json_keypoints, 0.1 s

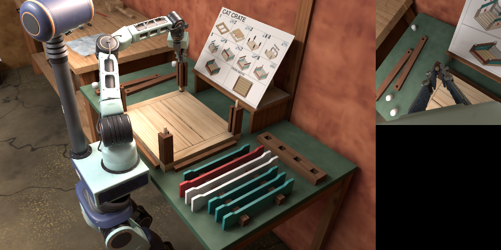R 593 428 244, 35 35 -87, 71 -71 0, 12. Base. Camera -308 -958 1001, 46 67 -58, 83 -56 0
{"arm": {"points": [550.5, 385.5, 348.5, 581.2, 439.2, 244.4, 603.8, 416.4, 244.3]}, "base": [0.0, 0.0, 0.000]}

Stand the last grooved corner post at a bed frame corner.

{"arm": {"points": [547.5, 384.0, 342.2, 582.8, 433.3, 238.2, 597.0, 419.0, 238.2]}, "base": [0.1, -0.2, 0.000]}
